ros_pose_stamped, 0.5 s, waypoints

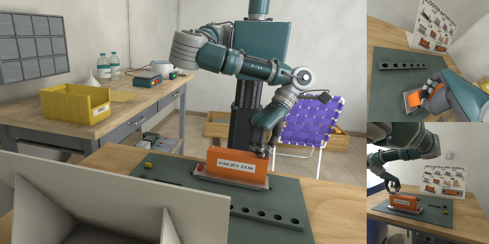R 432 75 937, 1 0 -100, 72 -69 1, 17, tips 14 29 124, 24 62 125, 6 60 125, -10 43 56, -22 42 51. Base. Camera 1102 28 1250, -90 -26 -35, -29 96 4
pose: {position: {x: 0.4315, y: 0.0751, z: 0.9367}, orientation: {x: 0.920, y: 0.391, z: 0.003, w: 0.003}}
gripper: {position: 0.0169}
thumb: {thumb_x: 0.0141, thumb_y: 0.0290, thumb_z: 0.1241}
index: {index_x: 0.0241, index_y: 0.0616, index_z: 0.1247}
middle: {middle_x: 0.0064, middle_y: 0.0603, middle_z: 0.1251}
ring: {ring_x: -0.0100, ring_y: 0.0430, ring_z: 0.0558}
little: {little_x: -0.0220, little_y: 0.0421, little_z: 0.0506}
base: {forward: 0.0000, left: 0.0000, turn_left: 0.000}

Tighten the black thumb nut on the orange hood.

pose: {position: {x: 0.4316, y: 0.0760, z: 0.9416}, orientation: {x: 0.877, y: 0.480, z: 0.000, w: 0.003}}
gripper: {position: 0.0220}
thumb: {thumb_x: 0.0139, thumb_y: 0.0255, thumb_z: 0.1245}
index: {index_x: 0.0243, index_y: 0.0646, index_z: 0.1252}
middle: {middle_x: 0.0064, middle_y: 0.0630, middle_z: 0.1257}
ring: {ring_x: -0.0101, ring_y: 0.0433, ring_z: 0.0557}
little: {little_x: -0.0216, little_y: 0.0421, little_z: 0.0505}
base: {forward: 0.0001, left: 0.0001, turn_left: 0.000}
